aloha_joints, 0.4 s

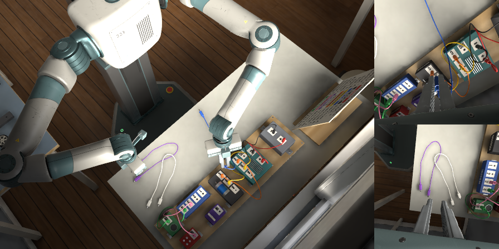R joints 101 64 -112 132 -94 78 -21, 441 -319 211, -1 0 -100, 100 -1 -1, 22. L joints 90 10 -109 88 80 -63 53, 650 -49 145, 19 -11 -98, 49 87 0, 10. Torso joints 798. Base. Camera 937 -375 1589, -33 21 -92, 68 73 -7
[1.578, 0.181, -1.894, 1.543, 1.400, -1.107, 0.923, 0.08, 1.769, 1.114, -1.953, 2.309, -1.641, 1.361, -0.373, 0.17, 0.798, 0.000, 0.000, 0.000]

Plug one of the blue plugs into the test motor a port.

[1.466, 0.285, -1.845, 1.436, 1.335, -0.733, 0.322, 0.00, 1.769, 1.115, -1.953, 2.309, -1.641, 1.361, -0.375, 0.17, 0.798, 0.000, 0.000, 0.000]
